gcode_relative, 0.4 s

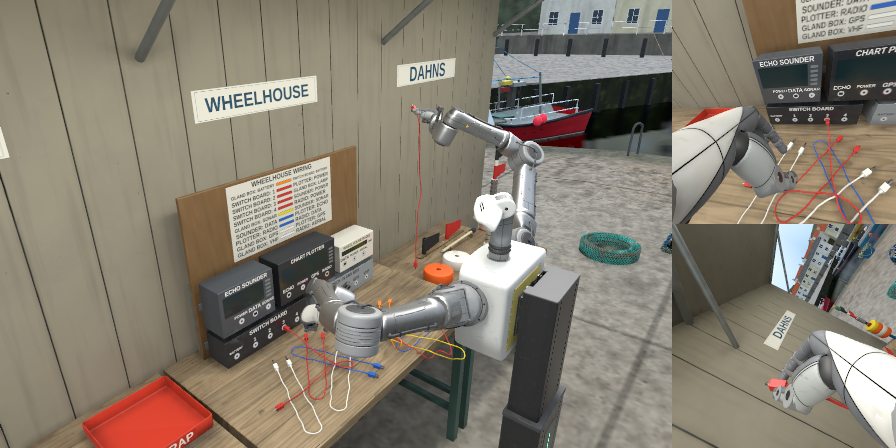R 621 -412 849, 98 -1 20, -1 -100 0, 1, tips 17 39 133, 17 63 135, 7 49 68, -11 46 60. L 495 349 252, 18 -39 -90, -91 -42 0, 18, tips 15 -27 134, 16 -76 136, 7 -47 80, -11 -43 71. Base. Camera -433 1289 1168, 61 -69 -38, -75 -66 -3

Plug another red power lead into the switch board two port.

T1 G91 G1 X-0.6 Y-0.2 Z-0.5 A0.0 B0.0 C0.0 S0.0
T1 M100 (thumb) 0.0 -1.0 0.0
T2 G91 G1 X0.0 Y0.0 Z0.0 A0.0 B0.0 C0.0 S17.6
